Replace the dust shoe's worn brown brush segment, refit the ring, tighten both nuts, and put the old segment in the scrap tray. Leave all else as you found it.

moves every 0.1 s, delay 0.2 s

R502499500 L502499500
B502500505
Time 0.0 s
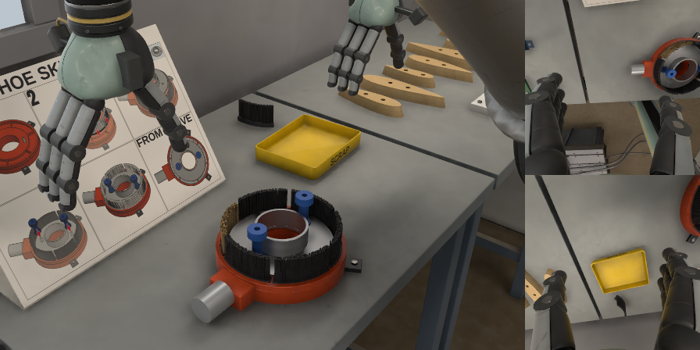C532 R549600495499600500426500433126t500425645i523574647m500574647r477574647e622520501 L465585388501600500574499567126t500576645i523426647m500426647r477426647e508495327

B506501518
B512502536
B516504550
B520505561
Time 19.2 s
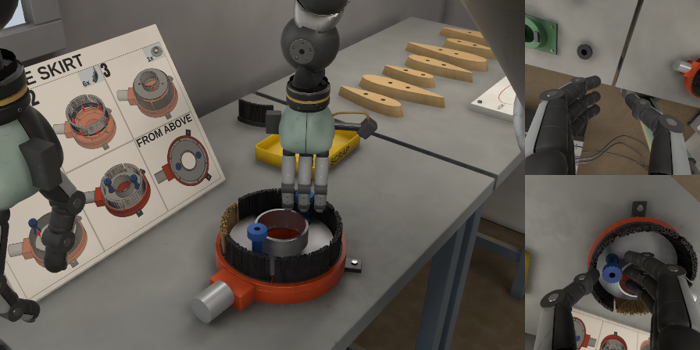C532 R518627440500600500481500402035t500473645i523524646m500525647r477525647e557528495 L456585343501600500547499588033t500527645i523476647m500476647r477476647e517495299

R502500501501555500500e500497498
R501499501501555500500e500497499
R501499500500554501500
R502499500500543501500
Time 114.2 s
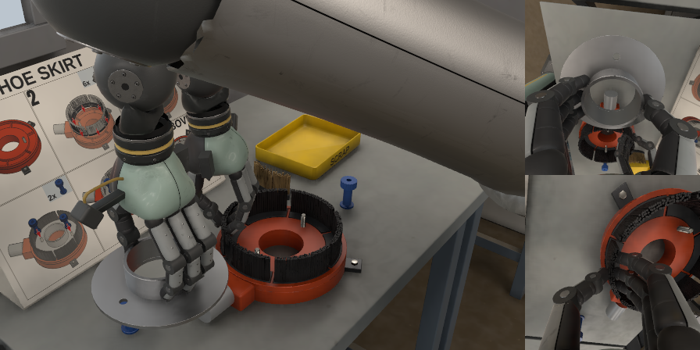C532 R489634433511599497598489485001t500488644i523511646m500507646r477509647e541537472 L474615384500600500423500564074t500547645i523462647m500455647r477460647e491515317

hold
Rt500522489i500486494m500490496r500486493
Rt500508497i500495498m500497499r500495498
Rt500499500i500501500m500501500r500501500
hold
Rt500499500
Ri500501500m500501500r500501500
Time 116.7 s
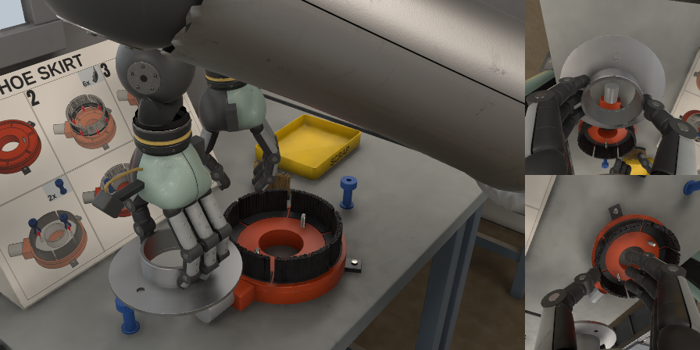C532 R496618438509600498599491513034t500474645i523525647m500525647r477525646e550521479 L479615390500600500423500564074t500547645i523462647m500455647r477460647e490514322

R547501529498453503500 L537499542e500496545
R546501529498453503500 L536499542e502499546
R546501529499454503500 L535498541e505500546
R544501528499456503500 L534499539e507501544
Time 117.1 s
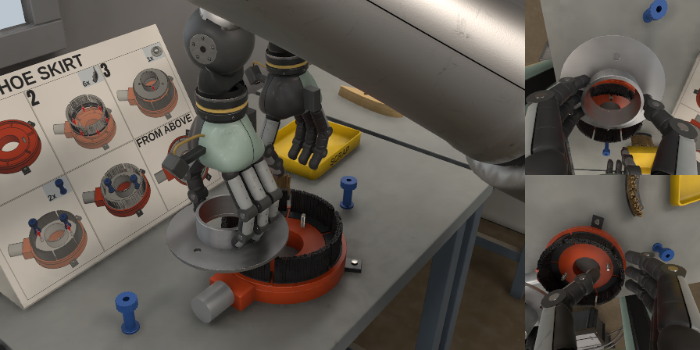C532 R515619450505600499569498573034t500474645i523525647m500525647r477525646e564514495 L494616409501600499423501564074t500547645i523462647m500455647r477460647e490512340

R537504523500462502500 L528506531
R529507518500470501500 L520514522
R517512510500481500500 L509519511
R507514503500491500500 L502518503500500500500
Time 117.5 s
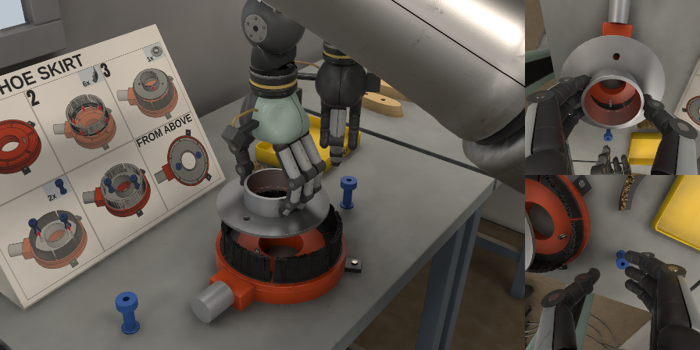C532 R534620462500600500511500599034t500474645i523525647m500525647r477525646e580511506 L508617425501600499423501564074t500547645i523462647m500455647r477460647e492512359

R502509499 L500510498t500487500i500505499
hold
hold
Lt500485499m500512498
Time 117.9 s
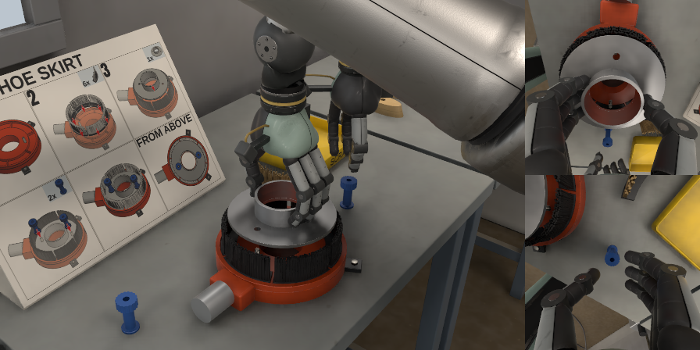C532 R538625465500600500493500600034t500474645i523525647m500525647r477525646e583514510 L511624428501600499423501564074t500547645i523462647m500455647r477460647e491517365

Lt500483499i500506499r500507499
Lt500482499m500513498
R499500499 L499499499
R499500498 L498499498t500484499i500505499m500512499
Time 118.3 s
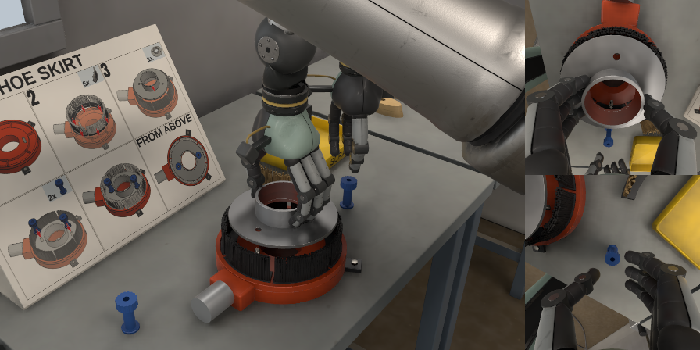C532 R538625465500600500493500600034t500474645i523525647m500525647r477525646e583514510 L511624428501600499423501564074t500547645i523462646m500455646r477461646e491517365

hold
Lt500485499
hold
Lr500506499
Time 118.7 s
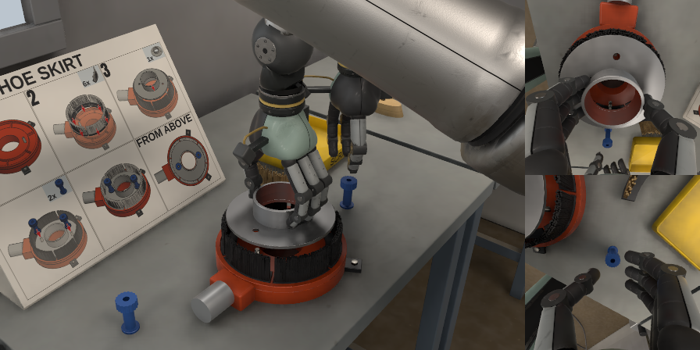C532 R538625465500600500493500600034t500474645i523525647m500525647r477525646e583514510 L510624428501600499423501564074t500547645i523462646m500455646r477461646e491517364

R501502499 L501500499501500500500
R501507499 L502503499502499500500
R501513500 L502506499503499500500
R502518500 L502509499
R502518499e491517503 L501511499
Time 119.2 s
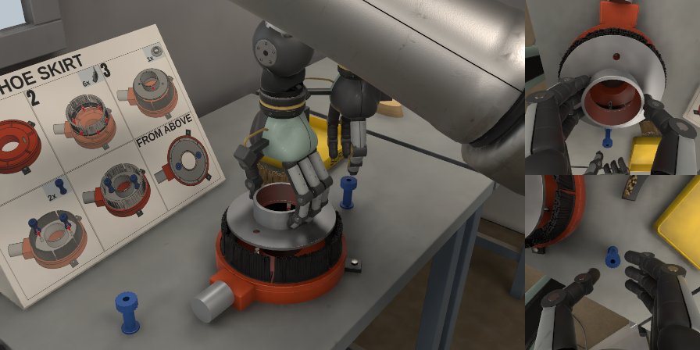C532 R538627465500600500493500600034t500474645i523525647m500525647r477525646e582515510 L510625428501600500423500564074t500547645i523462646m500455646r477461646e491518364

R501515499e492518504 L501512499
R501511500e495515504 L501511499
R501509499e495511502 L501509499
R501507499e496508501 L501507499
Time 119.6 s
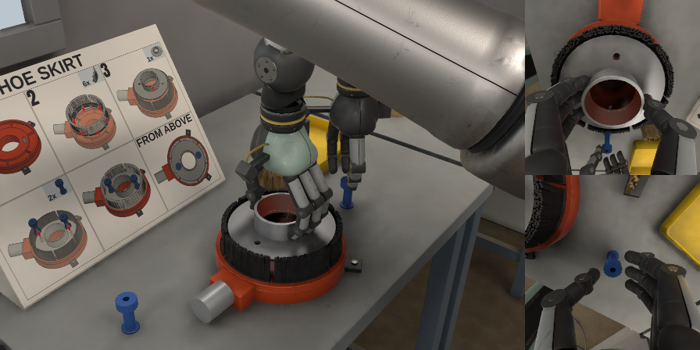C532 R538635465500600500493500600034t500474645i523525647m500525647r477525646e579521511 L511630428501600502423499563074t500547645i523462646m500455646r477461646e489521364

L501507499
L501508499
L501507499
L500506499
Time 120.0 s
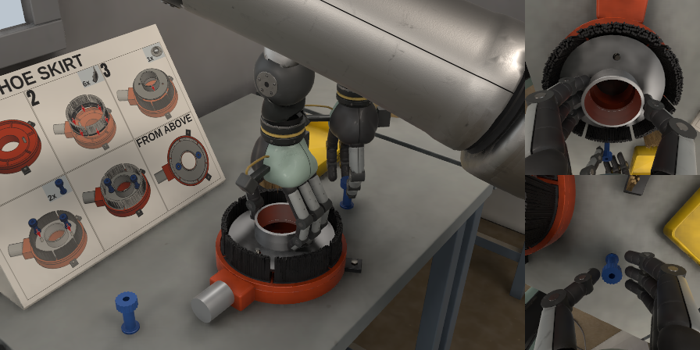C532 R538638465500600500493500600034t500474645i523525647m500525647r477525646e578524512 L511635428501600502423499563074t500547645i523462646m500455646r477461646e489524366

hold
hold
hold
Rt500501500i500499500m500498500 L501502499t500487500i500504500m500510500r500505500
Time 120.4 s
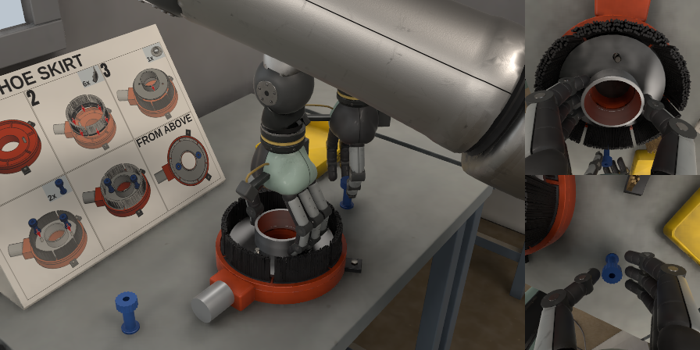C532 R538638465500600500493500600034t500474645i523525647m500525647r477525646e578524512 L511637428501600502423499563074t500547645i523462646m500455646r477460646e488525366

Rt500504500i500495500m500495500r500496500 Lt500495500i500502500m500504500r500502500
Rt500505500m500495500 Lt500501500i500499500m500499500r500499500
Ri500495500m500496500r500496500
Rt500505499i500497499m500497499 Lt500501500i500499500r500499500
Rt500515495i500492497m500491497r500493498 Li500499500m500499500r500499500
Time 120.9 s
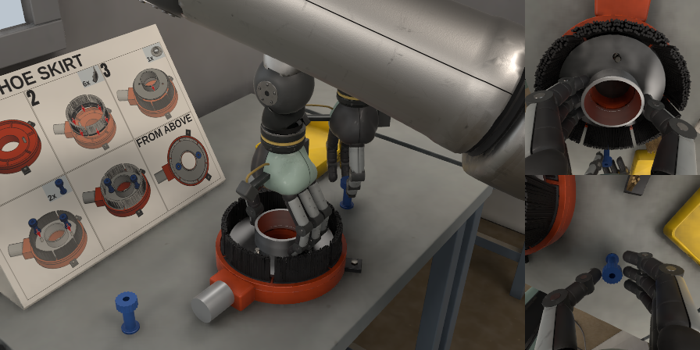C532 R538638465500600500493500600028t500476645i523522647m500522647r477522646e578524512 L511637428501600502423499563076t500548645i523462646m500454646r477460646e488525366

Rt500523490i500488496m500486495r500489496 Lt500502500i500498500m500498500r500498500
Rt500520492i500491497 Lt500506500i500492500m500494500r500492500
Rt500514495m500485496r500494499 Lt500510499i500487500m500492500r500489500
Rt500506498i500500501m500485496r500500501 Lt500507500i500489501m500495501
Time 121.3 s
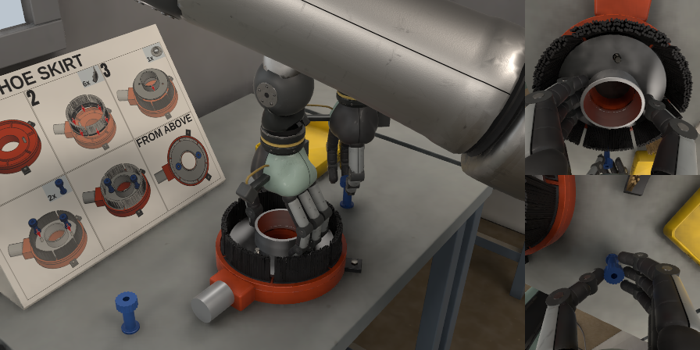C532 R538638465500600500493500600022t500482643i523514644m500522647r477516645e578524512 L511638428501600502423499563079t500549645i523460646m500452646r477458646e488526367

Rt500501500i500503502m500486497r500504502 Lt500503500m500499500
Rt500499501i500505502m500488497r500505502 Lt500499500m500501500
Rt500498501i500505502m500490498r500505502 L500499499i500499500
Rt500499500i500504501r500504501
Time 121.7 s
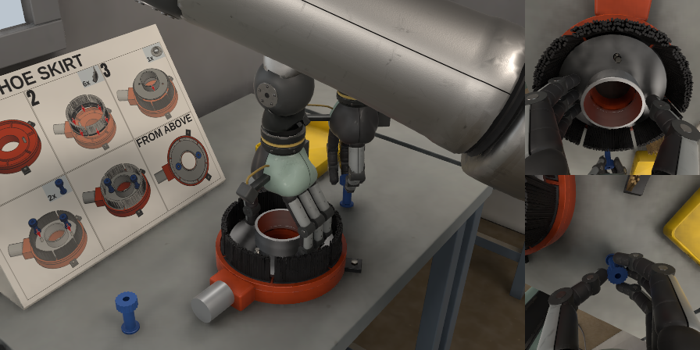C532 R538638465500600500493500600022t500485643i523511644m500525648r477512644e578524512 L511638428501600502423499563093t500557645i523448647m500446647r477448646e488526367

Ri500503501m500493498r500503501
Rt500501500 L501492499
Rt500501500i500502501m500495499r500502501 L501483499
Rt500501500m500496499 L501472499e506481493
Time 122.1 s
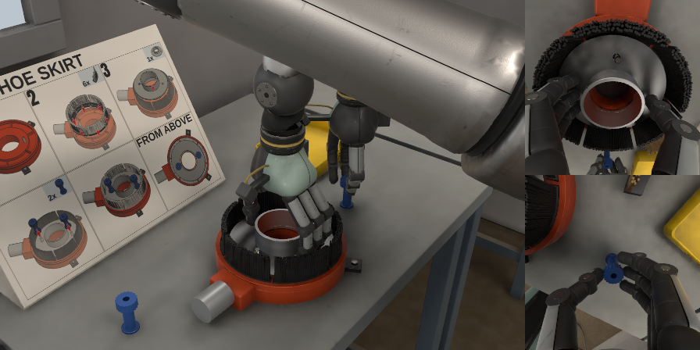C532 R538638465500600500493500600024t500479645i523515646m500521647r477517646e578524512 L511638428501600502423499563090t500555645i523447647m500447646r477448646e488526367

Rt500501500 L501463499
Rr500501500 L497465496500493500500
Ri500501500 L491473492500484500500
Rm500497499 L482485486500472499500
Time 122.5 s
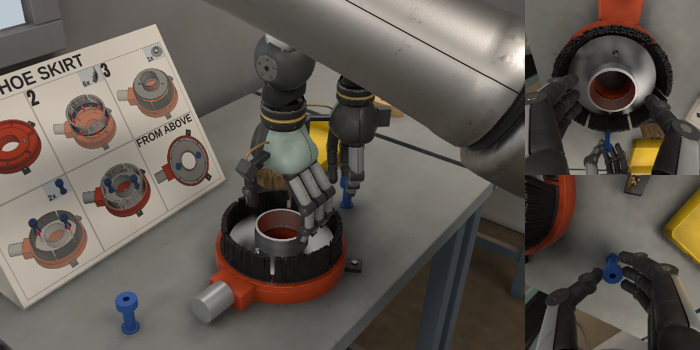C532 R538638465500600500493500600024t500478645i523517647m500520647r477518647e578524512 L511627428501600502423499563090t500555645i523447647m500447646r477448646e490518363

L474495481499460499500
R500495498 L470500478499453499500e491508476
R500488499 L469501477500451499500e492508474
R501478499 L469501476500450499500e493510474
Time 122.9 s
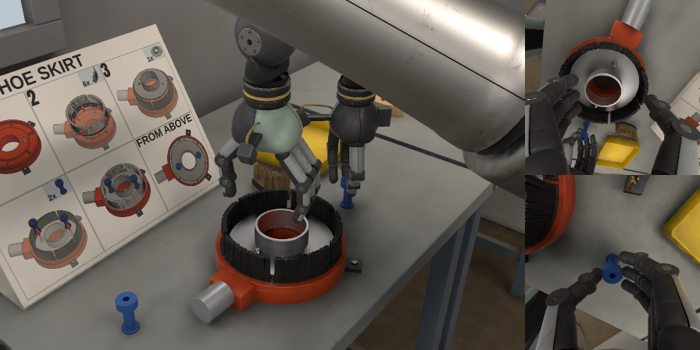C532 R538638466500600500493500600024t500478645i523518647m500520647r477519647e578524512 L503619423500600502404500528090t500555645i523447647m500447646r477448646e489517354

R501470499 L469501476499449499500e493513476
R500462499501499500500 L468500476499448499500e494512477
R499459497501498500500 L468501477500449500500e496510478
R493466489500492499500 L468501476499449500500e497510480
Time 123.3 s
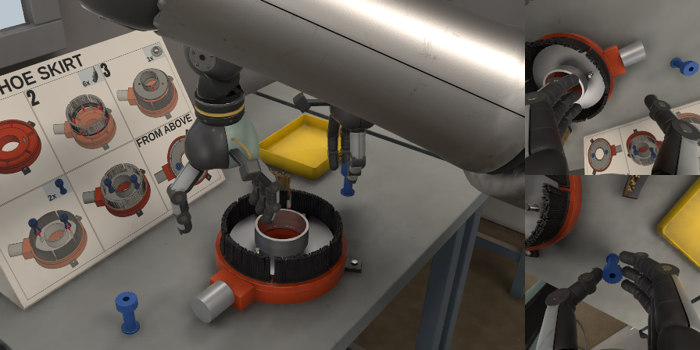C532 R538629465500600500493500600025t500478645i523518647m500520647r477519647e582519512 L489620413500600501411501454090t500555645i523447647m500447646r477448646e485521342

R485477480500484499500 L469501476499449499500e497511482
R476487470500474500500 L468501477500449499500e501501485
R470495461500468500500 L468501477500450500500e502498488
R470499460499467500500 L472502479499454501500
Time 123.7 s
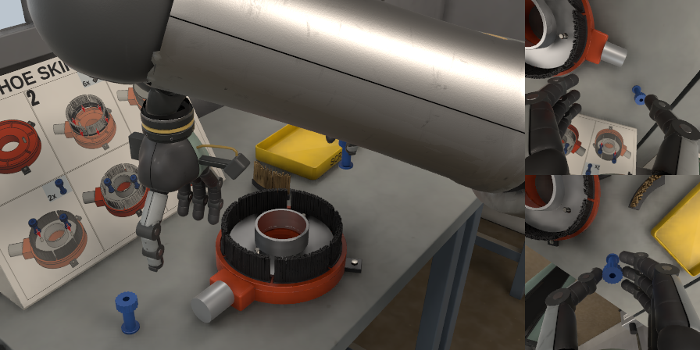C532 R535615461500600500480500598025t500478645i523518647m500520647r477519647e582510507 L475620403500600501469501405090t500555645i523447647m500447646r477448646e484526332

R472500464499470500500 L478506482499462500500
R480500472500477500500 L486511489500475500500
R487500482500484500500 L494514495500487501500
R494499491499491501500 L499510499
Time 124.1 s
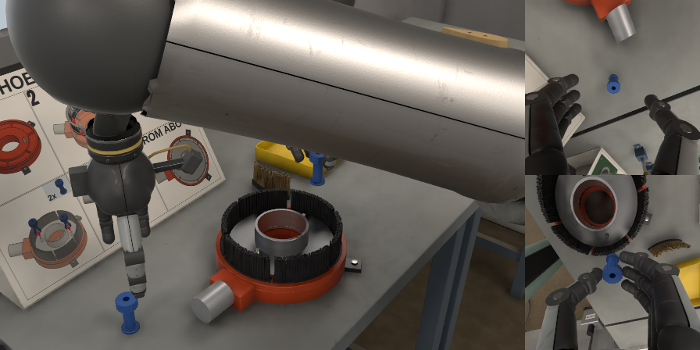C532 R521614445500600500438500578025t500478645i523518647m500520647r477519647e568508493 L462622394500600500536500407090t500555645i523447647m500447646r477448646e484527327

hold
hold
L502498500500500500500
hold
